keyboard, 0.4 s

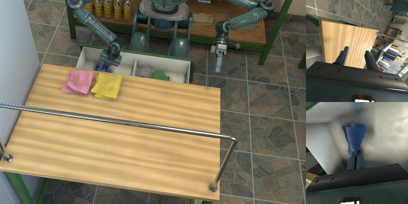R -168 1482 1371, -37 93 4, 92 38 -11, 4. L 399 1253 1181, -10 65 -75, -8 -76 -65, 49. Base. Camera 2210, 6 79 61, 100 -7 0

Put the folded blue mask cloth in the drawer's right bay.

R> d6 f8 s2 x3
